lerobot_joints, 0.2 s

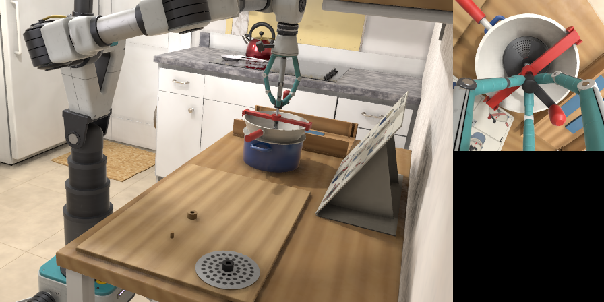R joints 114 2 -91 81 110 -89 -23, 571 164 197, -1 7 -100, -21 98 7, 16, tips 0 -12 198, 13 9 199, -14 9 199. Torso joints 307. Base. Camera 861 -1174 531, -29 89 -35, 94 34 8
{"j1.pos": 113.6, "j2.pos": 2.1, "j3.pos": -91.4, "j4.pos": 80.7, "j5.pos": 110.4, "j6.pos": -88.7, "j7.pos": -23.3, "grip.pos": 9, "thumb_x.pos": 0.0, "thumb_y.pos": -12.2, "thumb_z.pos": 197.6, "index_x.pos": 12.8, "index_y.pos": 8.7, "index_z.pos": 199.0, "middle_x.pos": -13.7, "middle_y.pos": 8.7, "middle_z.pos": 198.8, "t1.pos": 307.4, "forward.pos": 0.0, "left.pos": 0.0, "turn_left.pos": 0.0}

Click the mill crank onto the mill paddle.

{"j1.pos": 112.9, "j2.pos": 2.4, "j3.pos": -91.7, "j4.pos": 81.4, "j5.pos": 109.9, "j6.pos": -88.0, "j7.pos": -22.9, "grip.pos": 18, "thumb_x.pos": 0.0, "thumb_y.pos": 10.8, "thumb_z.pos": 188.7, "index_x.pos": -26.1, "index_y.pos": -10.8, "index_z.pos": 178.9, "middle_x.pos": 25.2, "middle_y.pos": -10.3, "middle_z.pos": 178.9, "t1.pos": 307.4, "forward.pos": 0.0, "left.pos": 0.1, "turn_left.pos": 0.0}
